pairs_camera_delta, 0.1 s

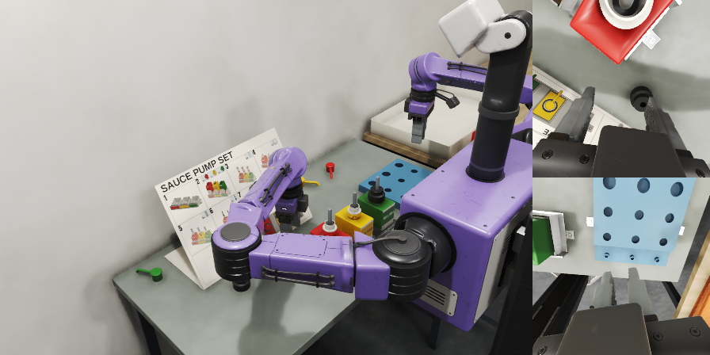R 447 -120 1428, 6 84 54, 51 -49 70, 20. L 66 141 1286, 7 84 54, -31 53 -79, 66. Base. Camera 925, -7 -84 -54

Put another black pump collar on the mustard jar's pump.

R: position x=+0 y=+0 z=+0 rotation rx=+0.1 ry=+0.0 rz=+0.0 | L: position x=-39 y=+46 z=-3 rotation rx=-1.6 ry=-19.7 rz=-12.7 | base forward=+0 left=+0 turn_left=+0.0
